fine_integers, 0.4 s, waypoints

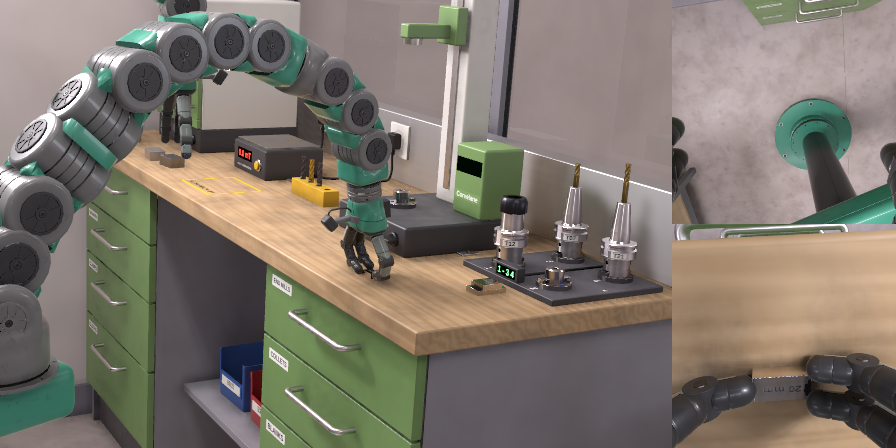R 726 -346 903, 18 -2 -98, 34 94 5, 29, tips 0 -25 129, 12 21 131, -12 21 130. L 530 -54 1114, 0 0 -100, -52 -85 0, 126, tips 0 75 145, 12 -74 147, -12 -74 147. Camera -766 -1522 1460, 74 63 -24, 66 -75 5
72577,-34588,90267,5231,29137,249,2902,0,-2520,12934,1151,2113,13053,-1152,2072,12978,53041,-5414,111427,30241,-8508,-4,12610,0,7515,14544,1152,-7410,14652,-1151,-7410,14652

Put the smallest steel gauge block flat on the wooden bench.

72633,-34651,90132,5270,29134,290,3381,0,-2816,12943,1152,2407,13059,-1152,2348,12957,53045,-5420,111430,30241,-8508,-3,12610,0,7516,14544,1152,-7410,14652,-1151,-7410,14652
